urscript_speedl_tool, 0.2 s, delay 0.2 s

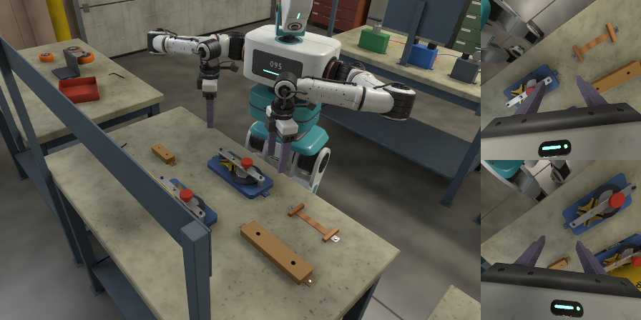R -86 691 1149, 0 100 -1, 3 -1 -100, 80. L 138 691 905, -1 100 0, 32 1 -95, 80. Base. Camera 862, 2 61 79, 100 -3 0

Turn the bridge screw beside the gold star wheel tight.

speedl(in_tool([-0.025, -0.032, -0.019, 0.01, -0.01, -0.12]), a=5) # right
rq_move(96) # right
speedl(in_tool([0.015, 0.040, -0.020, 0.01, -0.01, -0.15]), a=5) # left
rq_move(95) # left
set_base([0.000, 0.000, 0.00])
